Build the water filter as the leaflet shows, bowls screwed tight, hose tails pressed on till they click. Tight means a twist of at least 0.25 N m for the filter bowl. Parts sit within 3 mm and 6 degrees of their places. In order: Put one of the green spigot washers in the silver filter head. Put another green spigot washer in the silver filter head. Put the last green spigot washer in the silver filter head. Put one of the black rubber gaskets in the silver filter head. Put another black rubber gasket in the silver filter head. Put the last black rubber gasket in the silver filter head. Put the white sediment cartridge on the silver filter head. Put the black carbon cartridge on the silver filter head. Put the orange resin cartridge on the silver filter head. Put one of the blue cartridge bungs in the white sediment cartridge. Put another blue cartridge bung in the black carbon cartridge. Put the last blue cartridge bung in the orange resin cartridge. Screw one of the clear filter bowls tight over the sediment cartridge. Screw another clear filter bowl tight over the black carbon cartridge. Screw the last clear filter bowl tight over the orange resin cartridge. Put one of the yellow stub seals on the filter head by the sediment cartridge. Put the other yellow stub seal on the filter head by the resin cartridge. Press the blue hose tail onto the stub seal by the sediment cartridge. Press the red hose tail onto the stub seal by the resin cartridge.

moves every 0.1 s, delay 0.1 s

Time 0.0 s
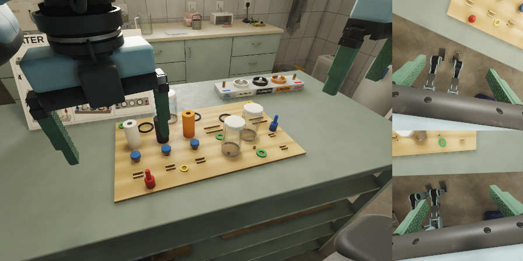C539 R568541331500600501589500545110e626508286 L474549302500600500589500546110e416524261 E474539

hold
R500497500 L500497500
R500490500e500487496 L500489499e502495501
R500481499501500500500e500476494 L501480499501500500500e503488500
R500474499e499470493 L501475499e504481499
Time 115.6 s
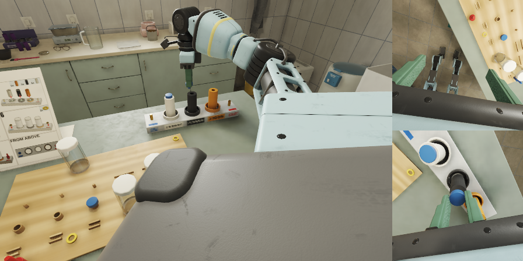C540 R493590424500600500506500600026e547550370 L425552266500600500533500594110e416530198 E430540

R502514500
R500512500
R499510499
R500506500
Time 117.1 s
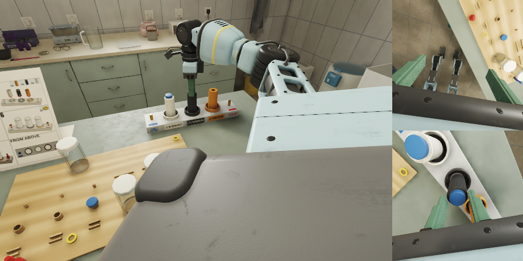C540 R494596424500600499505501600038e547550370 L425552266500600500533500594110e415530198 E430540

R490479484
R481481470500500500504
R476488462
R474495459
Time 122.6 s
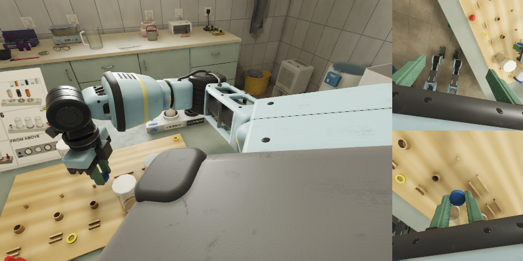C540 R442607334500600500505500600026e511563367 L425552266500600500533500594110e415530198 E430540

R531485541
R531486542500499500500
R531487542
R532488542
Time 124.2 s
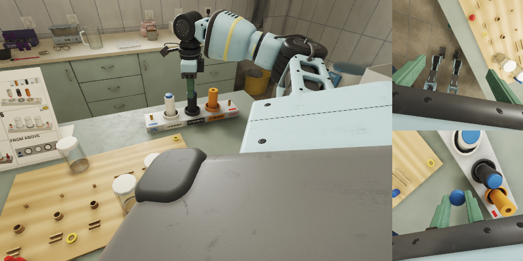C540 R498588410500600499504501600026e560546366 L425552266500600500533500594110e416530198 E430540

R531494541
R530496539
R527498536
R519502526
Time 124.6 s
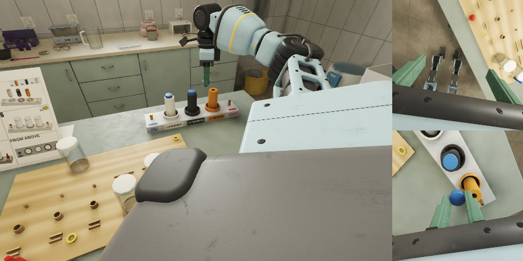C540 R511586427500600499504501600026e556547367 L425552266500600500533500594110e415530198 E430540

R510506515
R503505506
R500502502500500500500
R500500500
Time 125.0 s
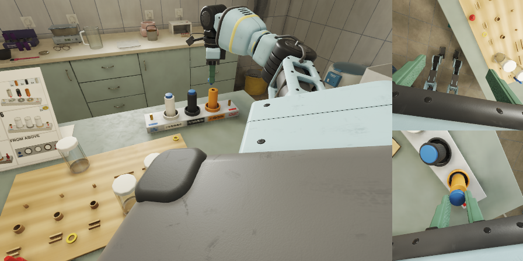C540 R514587432500600500504500600026e554548368 L425552266500600500533500594110e416530198 E430540

hold
R501501500
R504508499
R508514499500501500500
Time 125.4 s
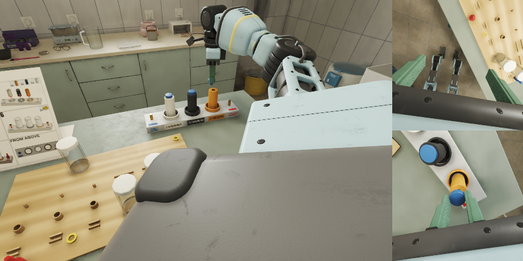C540 R514589431500600500504500600026e555547368 L425552266500600500533500594110e416530198 E430540

R506516500
R502514500
R500512500
R500511500
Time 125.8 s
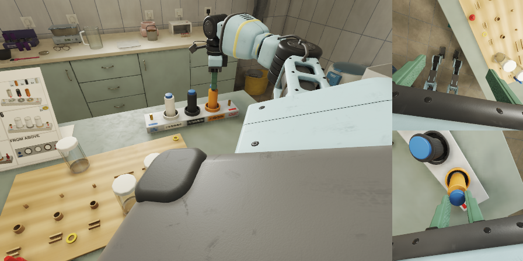C540 R516595431500600500505500600026e558547367 L425552266500600500533500594110e416530198 E430540

hold
R500502500
hold
hold
R500500500500500500515
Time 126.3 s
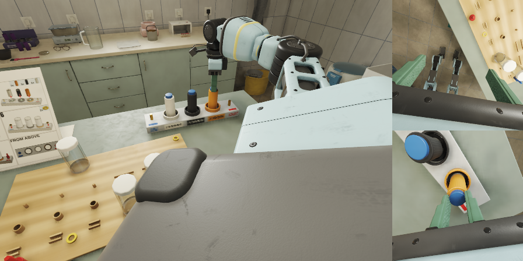C540 R516597431500600500505500600026e558547367 L425552266500600500533500594110e416530198 E430540

R500500500500500500512
hold
hold
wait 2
R499491499
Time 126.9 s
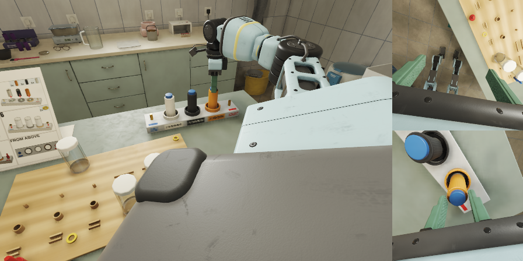C540 R516597431500600500505500600038e558547367 L425552266500600500533500594110e416530198 E430540

R497481496
R490476483500499500500
R484477470500499500536
R479482461500498500500
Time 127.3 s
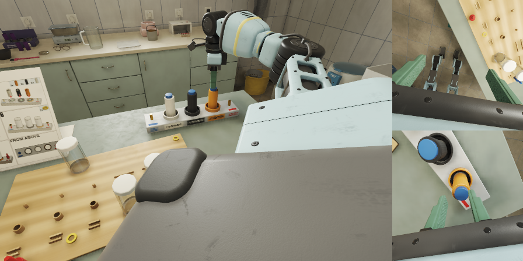C540 R513589426500600500504500600039e561544366 L425552266500600500533500594110e416530198 E430540

R476488456500497500500
R475492455500497500500
R475494454499497500500
R475497454499496500500
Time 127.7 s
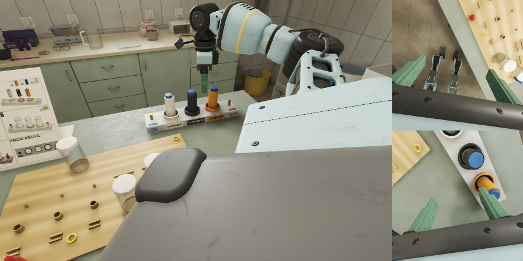C540 R503584407500600501500499600074e566542364 L425552266500600500533500594110e416530198 E430540

R475499454499496500500
R475500453499497501500
R474500453499497501500
R474501453500496500500
